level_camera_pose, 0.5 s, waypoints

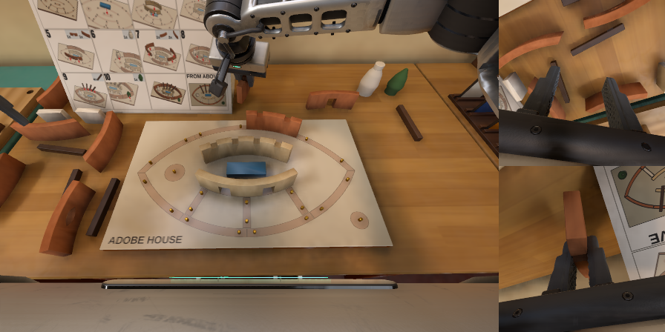R -8 303 439, 11 87 49, -97 0 23, 14. L -361 208 192, 0 100 0, -57 0 -82, 50. Base. Head 0 58. Camera 374, 0 85 53, 100 0 0
R498576360511587549403500523014 L410552298500600500443500418050 B500500500 E500500

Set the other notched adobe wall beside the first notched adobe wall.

R499565352541587528445500583000 L410552298500600500444500417050
